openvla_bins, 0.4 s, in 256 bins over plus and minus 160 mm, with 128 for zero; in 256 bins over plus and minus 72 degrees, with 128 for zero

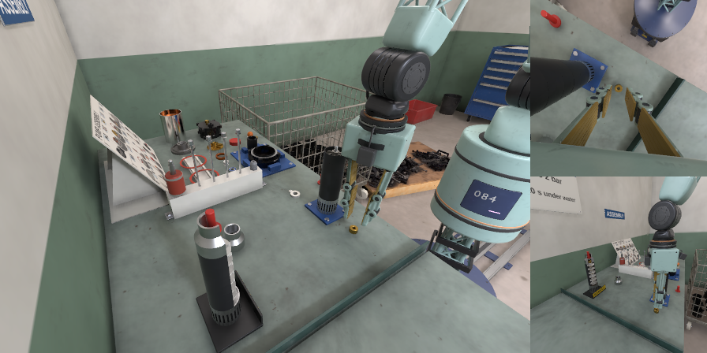R 242 92 650, 1 83 55, 78 34 -53, 35. Base. Camera 508, -1 -83 -55

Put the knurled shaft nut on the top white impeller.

128 130 129 128 128 128 51 128 128 128
